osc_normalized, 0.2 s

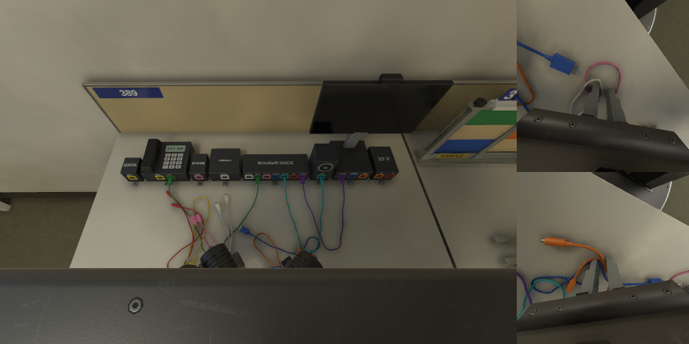R 210 -95 16, 7 5 -100, -58 81 0, 15. L 211 96 14, 0 1 -100, -51 86 1, 15. Base. Head 0 60. Camera 116 1 830, 50 0 -87, 0 -100 0

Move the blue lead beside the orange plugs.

[-0.004, 0.000, 0.021, 0.000, 0.000, 0.000, 0.72, 0.000, 0.000, 0.000, 0.000, 0.000, 0.000, 0.73, 0.000, 0.000, 0.000, 0.000, 0.000]
